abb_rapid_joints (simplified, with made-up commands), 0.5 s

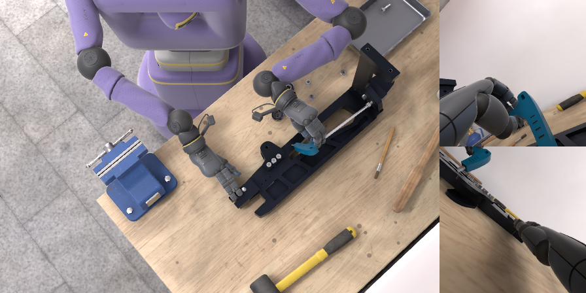R joints 92 -8 -94 55 -141 33 -126, 670 169 -12, 33 25 -91, 73 54 41, 26, tips 51 88 63, 26 130 85, 7 130 85. L joints 77 60 -73 118 -13 -104 98, 597 419 103, 61 52 -60, -31 -54 -79, 11, tips 17 -25 105, 26 -51 106, 7 -51 106. Torso joints 242. Camera 1175 323 1672, -33 -9 -94, -4 100 -8
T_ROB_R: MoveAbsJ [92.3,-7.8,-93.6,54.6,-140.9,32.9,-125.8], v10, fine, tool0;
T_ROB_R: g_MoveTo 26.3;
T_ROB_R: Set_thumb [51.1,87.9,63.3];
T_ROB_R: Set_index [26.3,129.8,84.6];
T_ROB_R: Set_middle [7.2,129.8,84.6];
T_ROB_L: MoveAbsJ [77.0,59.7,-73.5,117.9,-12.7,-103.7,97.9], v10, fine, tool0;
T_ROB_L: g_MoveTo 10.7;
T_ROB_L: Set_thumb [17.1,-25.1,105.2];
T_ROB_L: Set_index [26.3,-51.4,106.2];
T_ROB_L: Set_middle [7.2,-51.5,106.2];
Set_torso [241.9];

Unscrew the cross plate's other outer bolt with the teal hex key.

T_ROB_R: MoveAbsJ [92.4,-8.6,-94.7,52.6,-135.9,34.0,-129.0], v30, fine, tool0;
T_ROB_R: g_MoveTo 11.0;
T_ROB_R: Set_thumb [51.1,88.7,63.5];
T_ROB_R: Set_index [18.3,115.9,97.4];
T_ROB_R: Set_middle [-0.8,116.8,97.5];
T_ROB_L: MoveAbsJ [78.4,58.9,-69.9,117.9,-3.7,-102.4,94.8], v30, fine, tool0;
T_ROB_L: g_MoveTo 0.0;
T_ROB_L: Set_thumb [21.8,-62.1,85.2];
T_ROB_L: Set_index [26.3,-27.2,91.7];
T_ROB_L: Set_middle [7.2,-35.8,98.1];
